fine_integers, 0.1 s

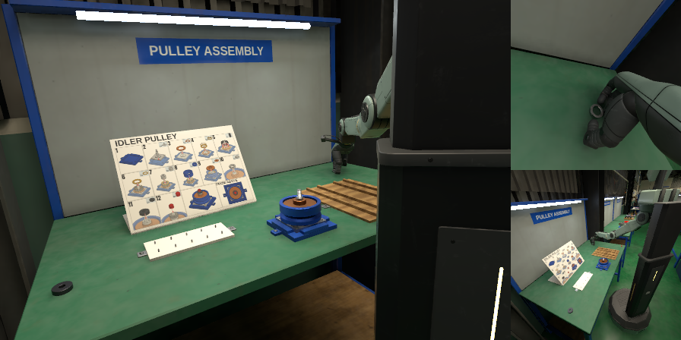R 827 276 -10, 1 11 -99, 98 18 3, 26, tips 22 25 128, 22 87 130, 8 53 89, -13 48 80. Base. Camera -558 145 352, 91 34 -23, 34 -94 -7
82665,27590,-1029,-19711,-23630,-1340,2568,2170,2513,12837,2213,8722,13023,797,5261,8917,-1326,4820,7978,0,0,0

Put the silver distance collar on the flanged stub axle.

82666,27581,-1128,-19714,-23637,-1350,1938,2270,3013,12837,2314,8222,13023,799,5261,8927,-1325,4819,7987,2,0,2
